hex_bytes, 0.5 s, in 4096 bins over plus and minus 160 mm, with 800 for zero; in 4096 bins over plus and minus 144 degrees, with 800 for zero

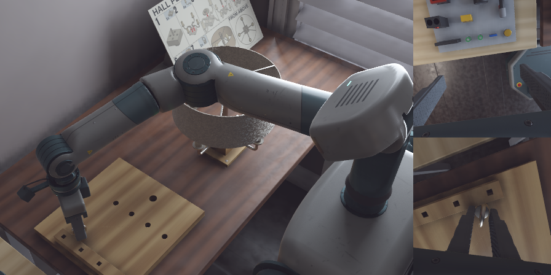R -299 1071 740, 0 100 0, -41 0 91, 24. L -323 769 314, 0 100 0, 61 0 79, 128. Base. Camera 1127, 0 71 70, 100 0 0

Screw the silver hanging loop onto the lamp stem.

7FE7F98028017FE800FEF800800800800800800000800800800
